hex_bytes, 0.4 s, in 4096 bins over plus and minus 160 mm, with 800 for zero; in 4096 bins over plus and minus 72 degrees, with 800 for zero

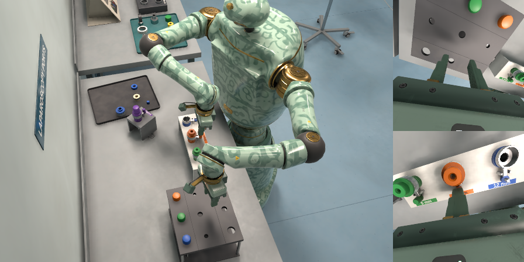R 17 1122 945, -10 100 -2, -20 1 98, 0. L 45 1022 588, 0 100 0, -39 0 92, 40. Base. Camera 1254, 0 76 65, 100 0 0

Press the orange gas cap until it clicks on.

7BD7FC7B2800800800FFF800800800800800800A398047FE7FF
